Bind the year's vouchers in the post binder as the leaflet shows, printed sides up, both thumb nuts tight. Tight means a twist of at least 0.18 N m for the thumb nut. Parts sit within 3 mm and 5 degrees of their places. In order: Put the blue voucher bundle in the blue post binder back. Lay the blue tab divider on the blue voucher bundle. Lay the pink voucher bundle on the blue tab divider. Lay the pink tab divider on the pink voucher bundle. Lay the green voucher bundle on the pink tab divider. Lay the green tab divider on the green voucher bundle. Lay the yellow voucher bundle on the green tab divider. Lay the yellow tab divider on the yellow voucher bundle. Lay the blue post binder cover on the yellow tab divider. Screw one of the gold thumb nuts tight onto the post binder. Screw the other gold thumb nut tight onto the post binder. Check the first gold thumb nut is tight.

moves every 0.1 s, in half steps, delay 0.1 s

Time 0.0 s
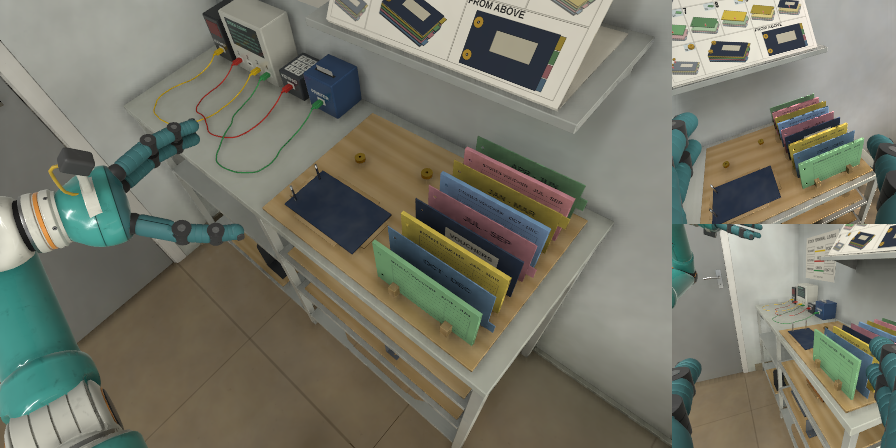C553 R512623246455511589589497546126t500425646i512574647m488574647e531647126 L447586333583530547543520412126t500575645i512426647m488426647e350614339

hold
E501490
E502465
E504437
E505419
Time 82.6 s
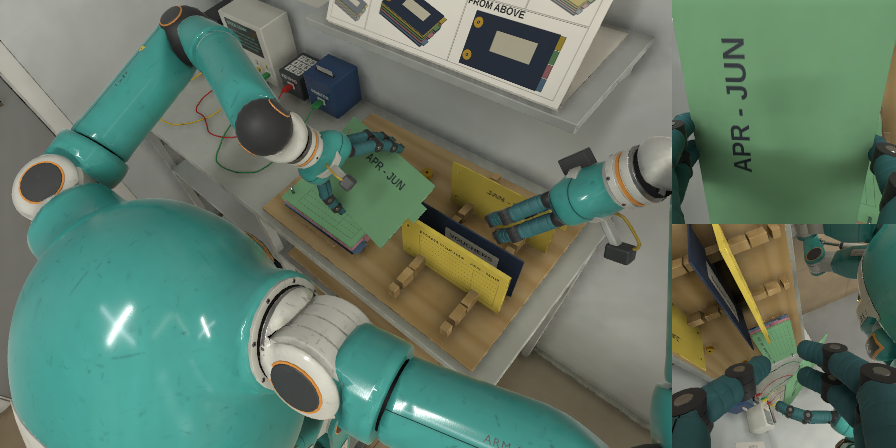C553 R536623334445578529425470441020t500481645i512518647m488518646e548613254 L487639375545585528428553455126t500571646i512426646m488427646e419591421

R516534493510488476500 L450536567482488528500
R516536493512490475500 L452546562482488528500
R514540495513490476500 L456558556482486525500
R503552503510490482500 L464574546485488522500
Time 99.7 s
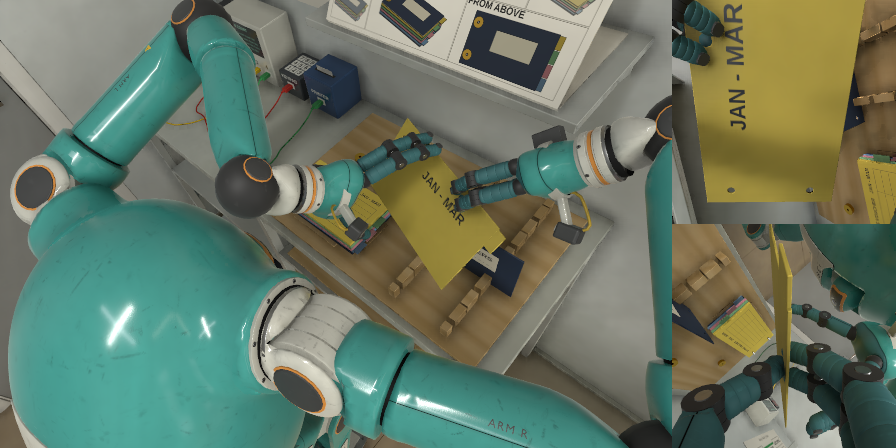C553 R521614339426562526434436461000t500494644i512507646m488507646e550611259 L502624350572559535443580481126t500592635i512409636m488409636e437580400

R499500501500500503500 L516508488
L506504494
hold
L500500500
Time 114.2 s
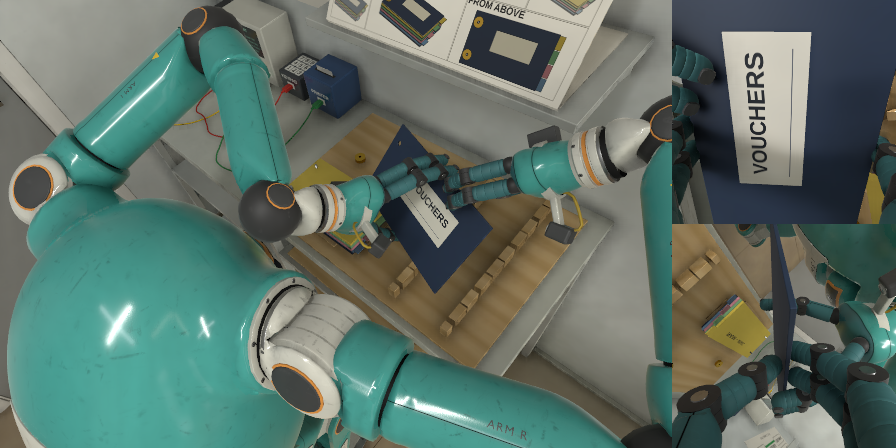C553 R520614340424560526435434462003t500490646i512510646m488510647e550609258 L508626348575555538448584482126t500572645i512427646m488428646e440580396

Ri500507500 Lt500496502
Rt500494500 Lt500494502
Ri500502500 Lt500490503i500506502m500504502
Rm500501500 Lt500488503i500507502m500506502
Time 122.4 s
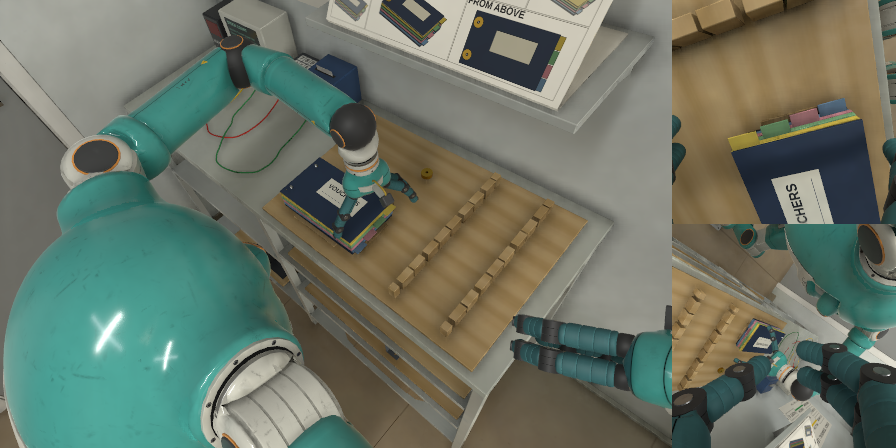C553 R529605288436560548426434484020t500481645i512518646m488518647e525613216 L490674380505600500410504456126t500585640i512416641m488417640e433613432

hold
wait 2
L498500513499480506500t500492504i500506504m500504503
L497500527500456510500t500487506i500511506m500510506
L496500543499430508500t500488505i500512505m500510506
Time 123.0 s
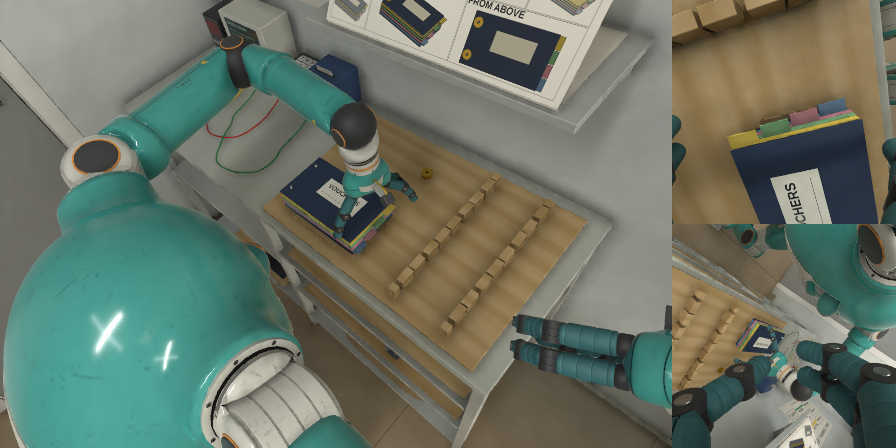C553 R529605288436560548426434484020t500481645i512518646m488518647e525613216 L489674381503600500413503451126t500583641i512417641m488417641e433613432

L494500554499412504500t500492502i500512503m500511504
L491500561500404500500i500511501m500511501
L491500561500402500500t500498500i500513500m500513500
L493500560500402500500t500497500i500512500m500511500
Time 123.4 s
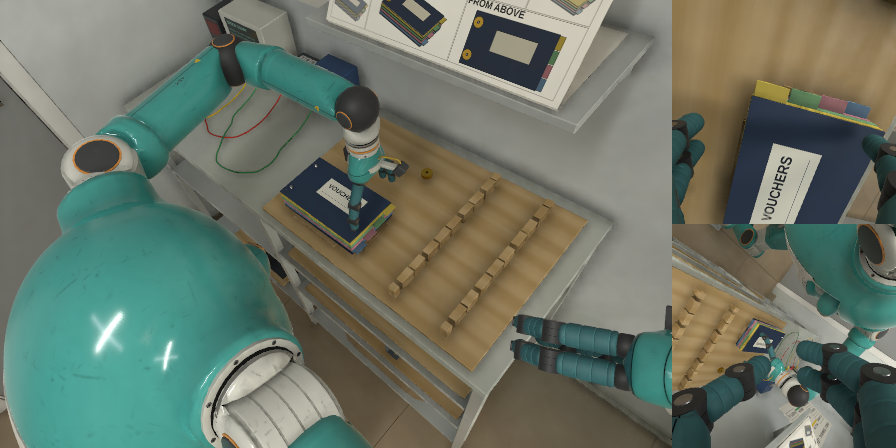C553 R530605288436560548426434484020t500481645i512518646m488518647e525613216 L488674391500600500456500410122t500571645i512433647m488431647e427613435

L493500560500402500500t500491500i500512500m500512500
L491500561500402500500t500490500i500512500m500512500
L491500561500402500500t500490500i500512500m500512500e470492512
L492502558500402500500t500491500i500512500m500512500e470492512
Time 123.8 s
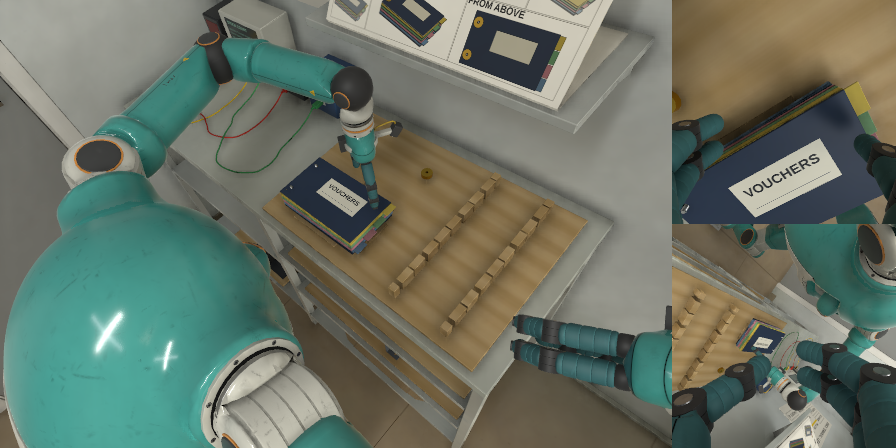C553 R530605288436560548426434484020t500481645i512518646m488518647e525613216 L486674405500600500528500404099t500563646i512448647m488446647e420614439

L493504560500400500500t500492500i500512500m500512500e473496509
L490510559500402500500t500491500i500511500m500512500
L492514558500402500500t500491500i500505500m500505500
L492520556500404500500t500490500i500504500m500505500
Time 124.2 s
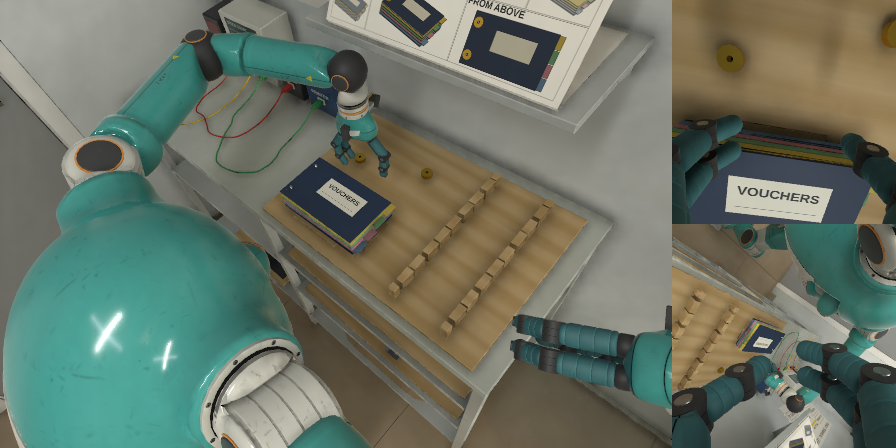C553 R530605288436560548426434484020t500481645i512518646m488518647e525613216 L485675418500600500585500448075t500552646i512462647m488460647e413613441

L492522556500404500500t500490500m500504500
L492522556500402500500t500490500
L493522552500406500500t500498500i500503500
L495518542500422500500t500488498i500511498m500511498
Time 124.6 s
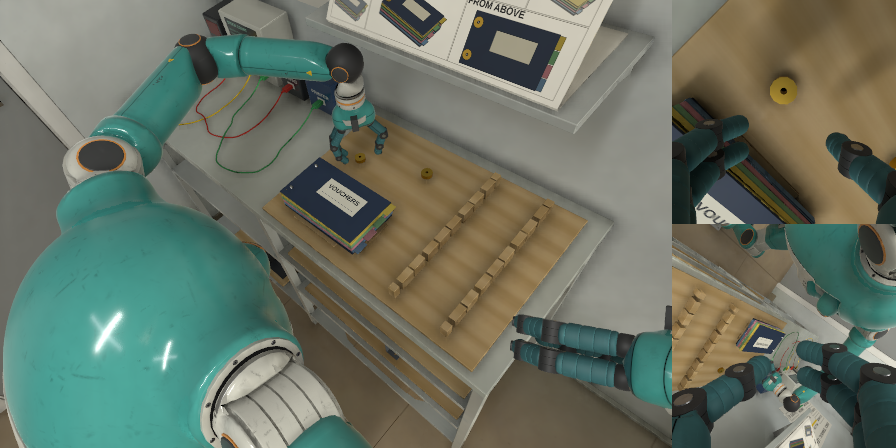C553 R529605288436560548426434484020t500481645i512518646m488518647e525613216 L483679430500600500598500517058t500540646i512465647m488465647e409615442

L497512529500442500500t500498500i500502500m500502500
L499504514500470500500t500488498i500507499m500507499
Lt500501501i500495501m500495501
Lt500502500
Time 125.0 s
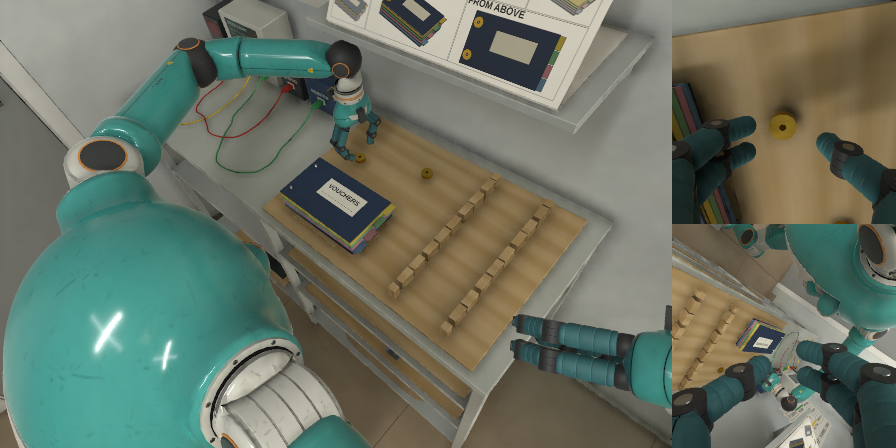C553 R530605288436560548426434484020t500481645i512518646m488518647e525613216 L482682436500600500582500558046t500533645i512471646m488470646e408617443

hold
L500502498t500495500i500505500m500505500
L499514496t500495500i500505500m500505500
L499528496502500500500i500505500m500505500
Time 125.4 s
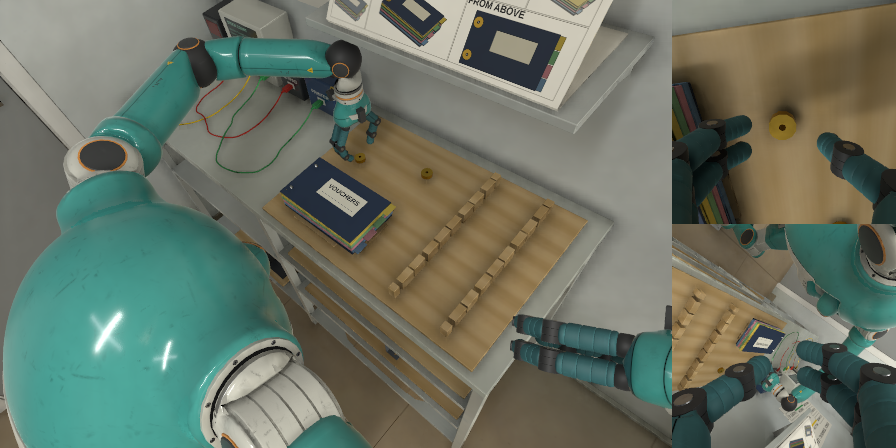C553 R529605288436560548426434484020t500481645i512518646m488518647e525613216 L482682436500600500582500558049t500534645i512468647m488467647e408617443

L500534498t500498500
L500530498t500490497i500508498m500508498
L500522500t500497499i500503499m500503499
L500510502t500491498i500507498m500507498e502500500
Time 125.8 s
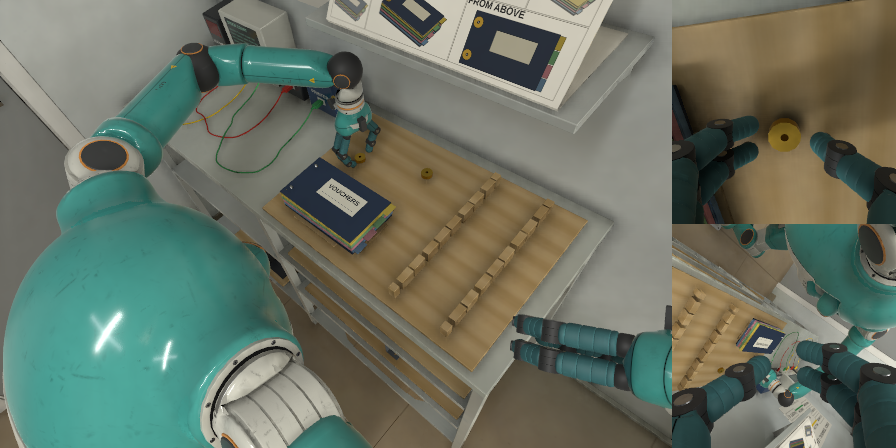C553 R530605288436560548426434484020t500481645i512518646m488518647e525613216 L482688436500600501582500558037t500527645i512474646m488473646e408620442

L500504500t500503502i500498501m500498501e500492502
Li500497501e500494502
L500500500
hold
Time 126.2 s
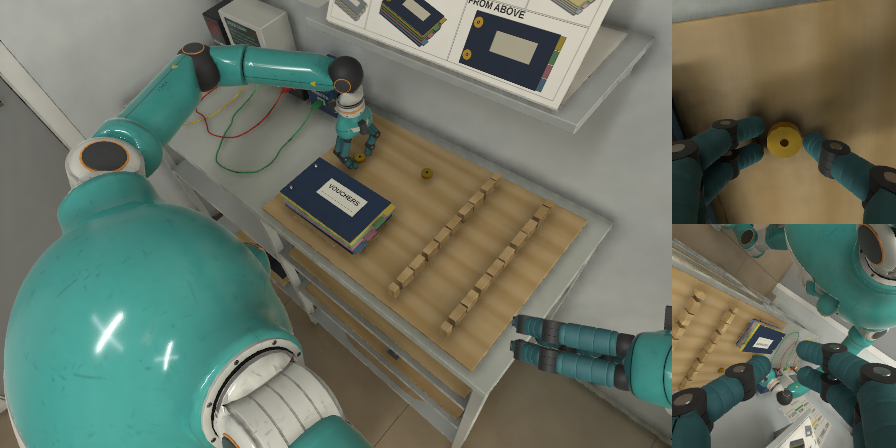C553 R530605288436560548426434484020t500481645i512518646m488518647e525613217 L482690436500600501582500558032t500525645i512476646m488476646e408619442

Lt500496500i500504500m500504500
L500500500498498500500t500495500
Lt500495500m500505500
Lt500495500i500504500m500505500
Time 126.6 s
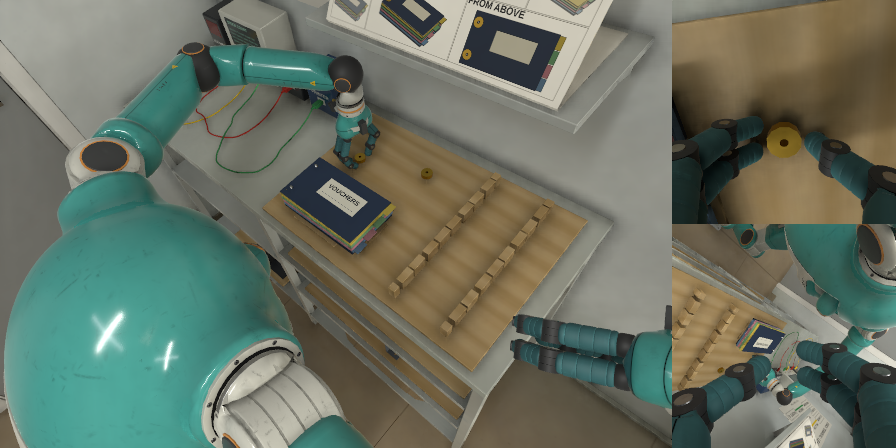C553 R529605288436560548426434484020t500481645i512518646m488518647e525613217 L482690436500600500581500558030t500524646i512477646m488477646e408619442

Lt500495500i500504500m500505500
Lt500495500i500504500m500505500
Lt500497500i500504500m500505500
Lt500500499i500504500m500499500
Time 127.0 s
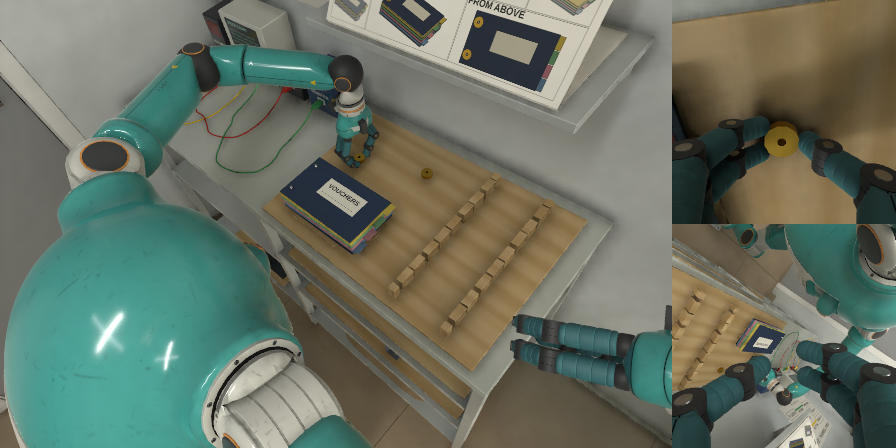C553 R530605288436560548426434484020t500481645i512518646m488518647e525613217 L482690436500600500581500558020t500519646i512481646m488482647e408619442

Lt500495498i500502499m500503499
Lt500487495i500506497m500508497
L500500502t500484494i500509497m500511496
Lt500486495i500510497m500511496
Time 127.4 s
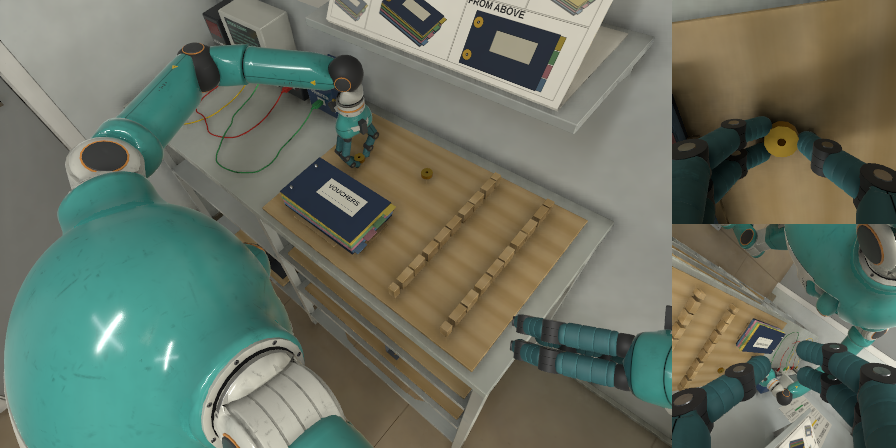C553 R529605288436560548426434484020t500481645i512518646m488518647e525613217 L482690436500600500581500558018t500517645i512482646m488483647e408619442

L500500500t500488495
L500498500
L498484498
L493464495500498500500
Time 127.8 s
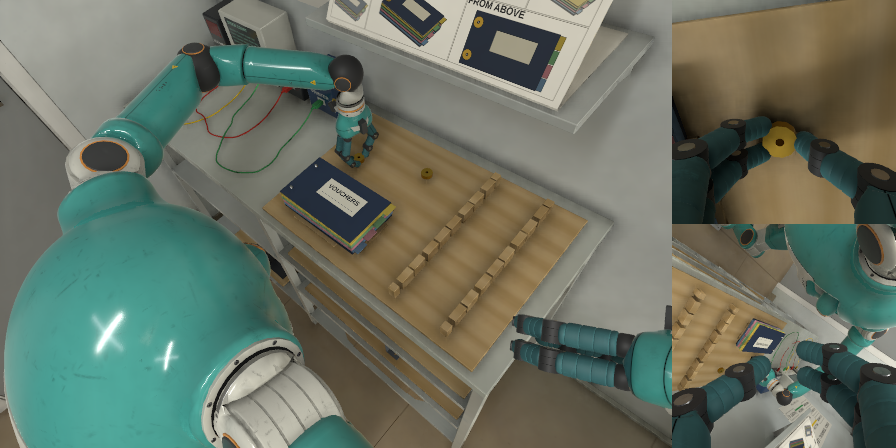C553 R529605288436560548426434484020t500481645i512518646m488518647e525613217 L482690436500600500581500558016t500516645i512482646m488483646e408619442

L484444489500482500500
L474434480500462500500
L458444471498436500500
L443464464498418500500
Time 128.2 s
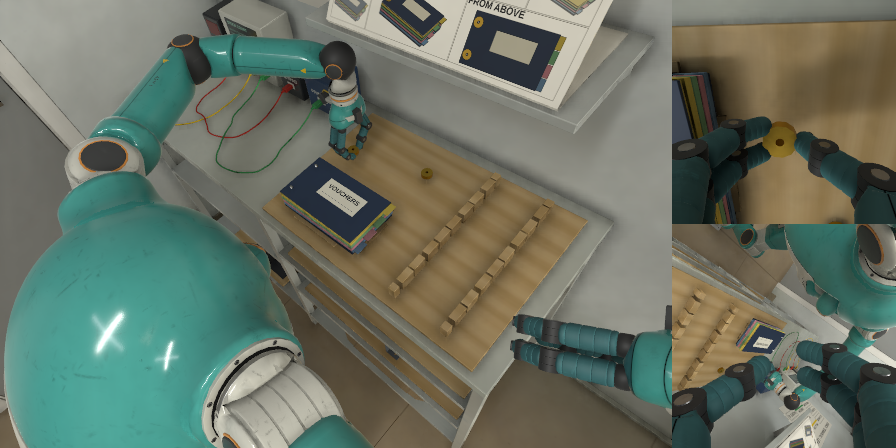C553 R530605288436560548426434484020t500481645i512518646m488518647e525613217 L479679433500600500572500569016t500516645i512482646m488483646e404614444

L433480457498408500500t500486495i500512496m500512496
L431490456498406500500t500484494i500513495m500514495
L431496454498406502500t500483492i500515494m500515494
L431498454498406502500e449482499
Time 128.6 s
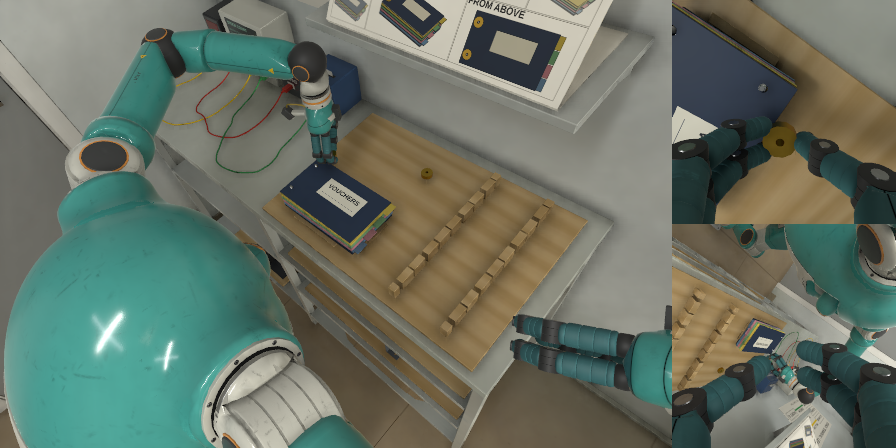C553 R529605288436560548426434484020t500481645i512518646m488518647e525613217 L465673425501600500516500599016t500516645i512483646m488483646e392611445

L431500454498406500500e445480498
L433500457498410500500e452484494
L447500465498424502500
L467498477498446500500
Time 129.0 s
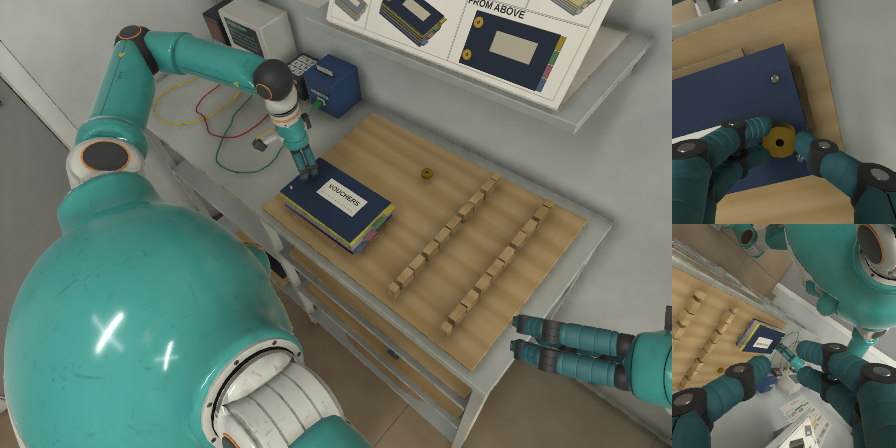C553 R529605288436560548426434484020t500481645i512518646m488518647e525613216 L450673415501600500449500586015t500516645i512483646m488484646e381607444

L484500489498472500500
L495500497498490500500
hold
hold
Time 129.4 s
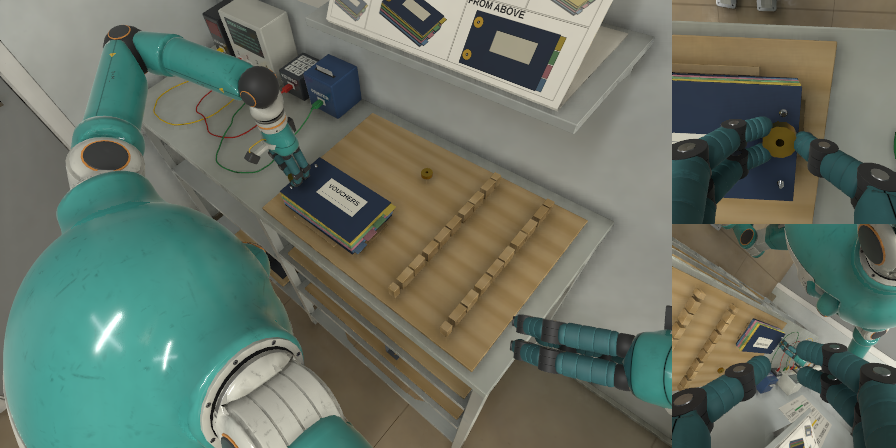C553 R529605288436560548426434484020t500481645i512518646m488518647e525613216 L445673412501600500429500571015t500516645i512483646m488484646e378606444

L500500500
L495500497500498500500
L493500493500494500500
L491500494500492502500
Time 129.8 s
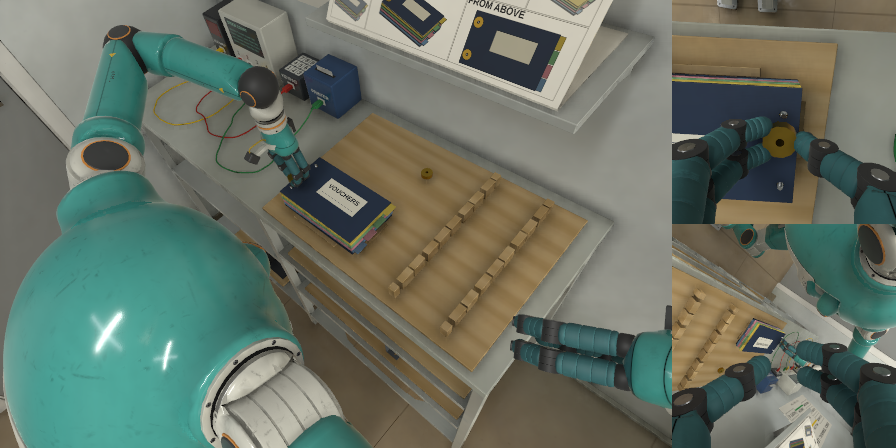C553 R530605288436560548426434484020t500481645i512518646m488518647e525613216 L445673412500600500428501570015t500516645i512483646m488484646e378606444

L494502491e500520502
L497504486502498502500e505570503
L494504489502496500500e501612496
L488504500500490500500e490610488
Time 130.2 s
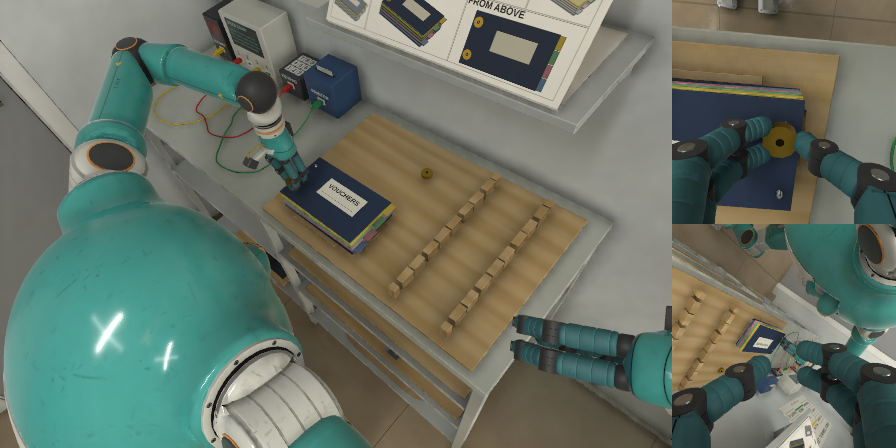C553 R530605288436560548426434484020t500481645i512518646m488518647e525613216 L444674409500600500426499567015t500516645i512483646m488484646e378613444

L491508504e488568490
L496510503e495526495
L500510500500500500500
L502508500
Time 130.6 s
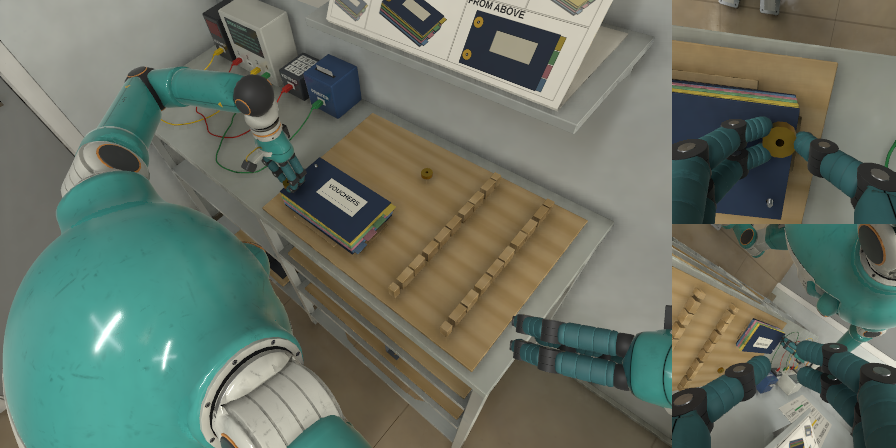C553 R529605288436560548426434484020t500481645i512518646m488518647e525613216 L442675410500600500423500564015t500516645i512483646m488484646e376628442

L500508500
L500498500
hold
hold
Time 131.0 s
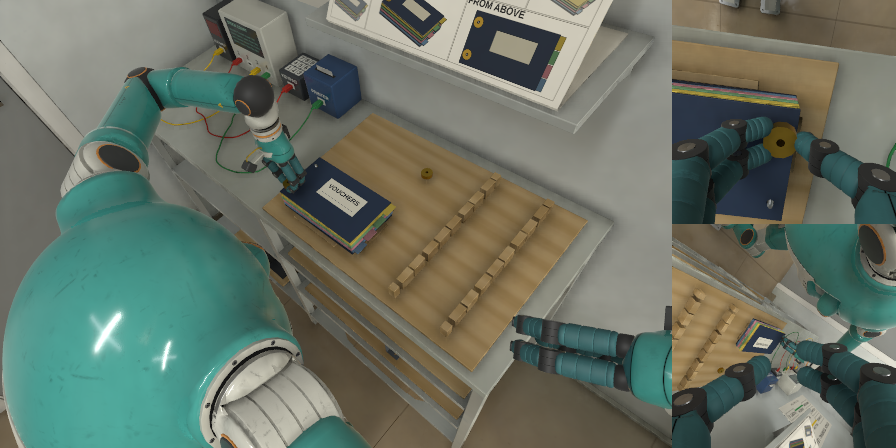C553 R529605288436560548426434484020t500481645i512518646m488518647e525613216 L442675410500600500423500564015t500516645i512483646m488484646e376628442

hold
L500500500
hold
L500500502
L503500504
L503500504
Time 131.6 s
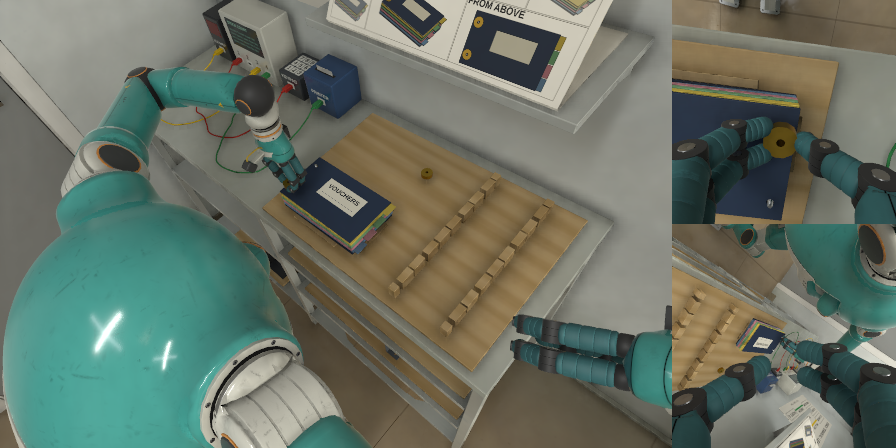C553 R530605288436560548426434484020t500481645i512518646m488518647e525613216 L442675410500600500423500564015t500516645i512483646m488484646e376628442

L502500502
hold
hold
L497494496
L497488496
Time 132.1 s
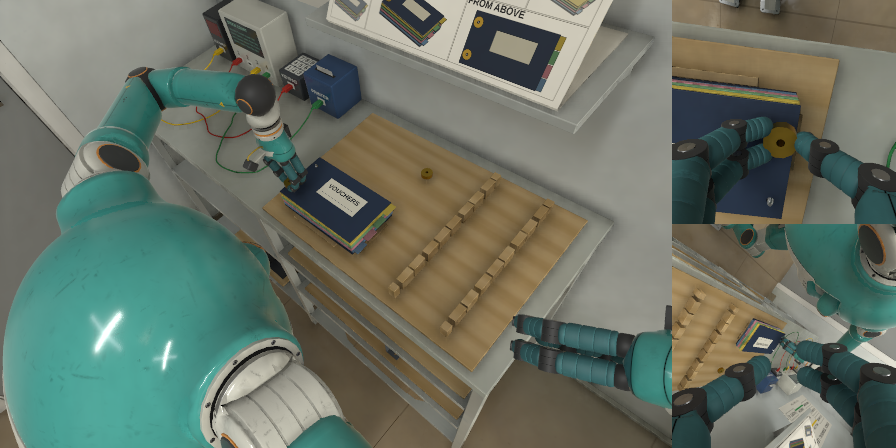C553 R529605288436560548426434484020t500481645i512518646m488518647e525613216 L443675410500600500423500564015t500516645i512483646m488484646e376628442

L508486509
L518488519
L513494516
hold
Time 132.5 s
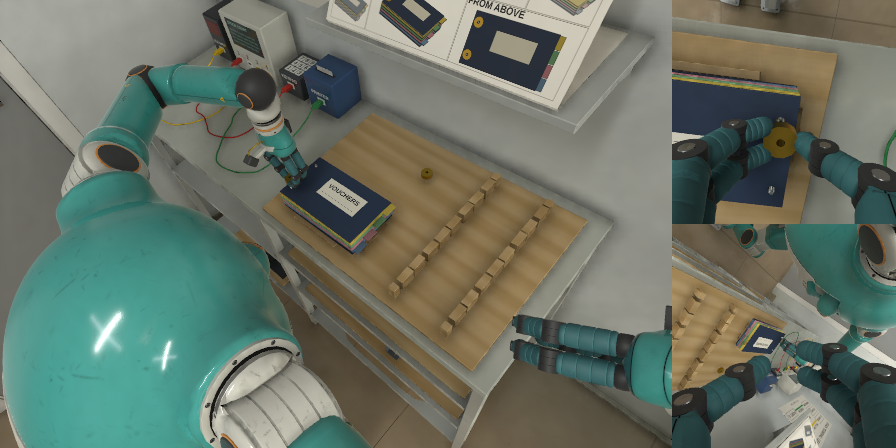C553 R529605288436560548426434484020t500481645i512518646m488518647e525613216 L444673412500600500423500564015t500516645i512483646m488484646e377627443

hold
hold
L500500498
L497502494502498500500
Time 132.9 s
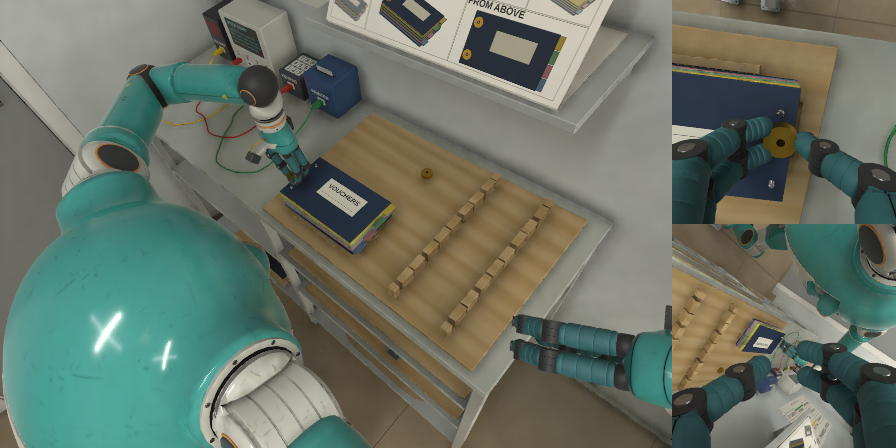C553 R529605288436560548426434484020t500481645i512518646m488518647e525613216 L445673412500600500423500564015t500516645i512483646m488484646e378627443

L495504493
L494504491
L496504491e503536493
L496506491e507570484
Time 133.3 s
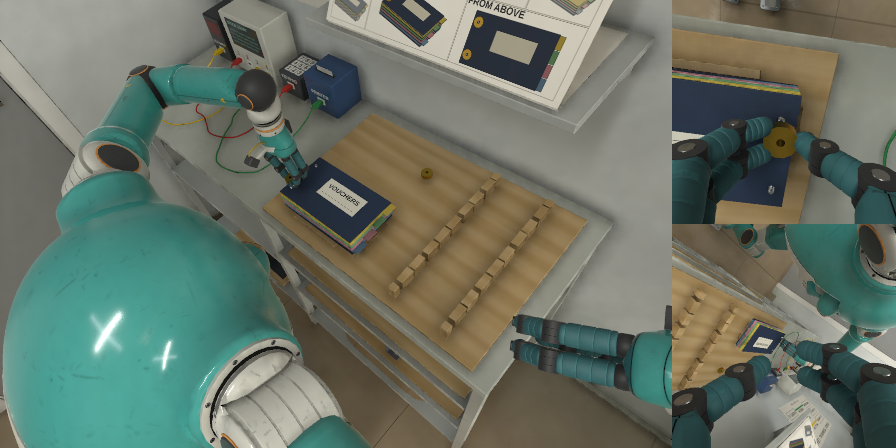C553 R529605288436560548426434484020t500481645i512518646m488518647e525613216 L444673411500600501423499563015t500516645i512483646m488484646e377627443

L494508491500498498500e508582476
L493508495500496500500e501552484
L496510499e497514494
L500510502e494490503
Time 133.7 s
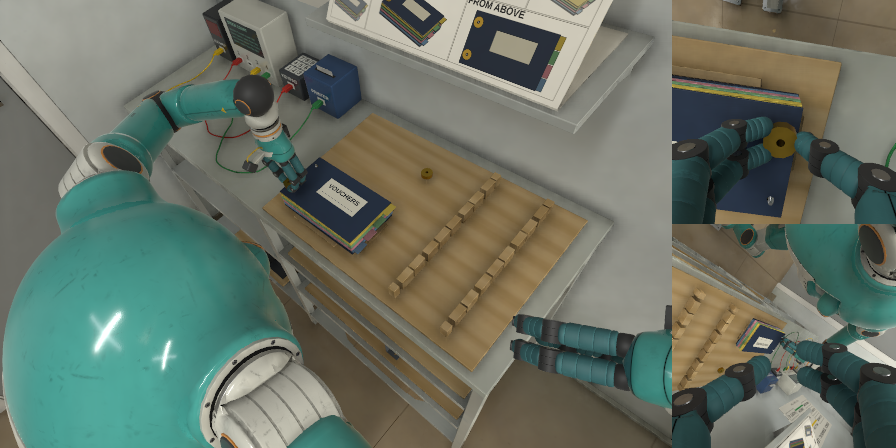C553 R529605288436560548426434484020t500481645i512518646m488518647e525613216 L443675409500600500422500562015t500516645i512483646m488484646e378641439

L500510502e493486505
L500508500e495486505
L500506500e495486505
Le494490503
